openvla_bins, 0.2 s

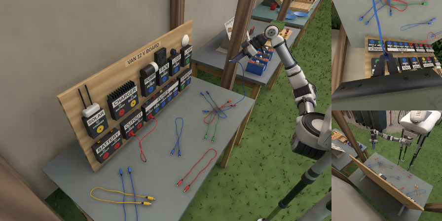R 386 -286 1160, -65 49 57, -12 68 -73, 12. Base. Camera 946, -1 -73 -68

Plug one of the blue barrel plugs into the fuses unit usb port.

145 98 97 130 127 138 0 128 128 128
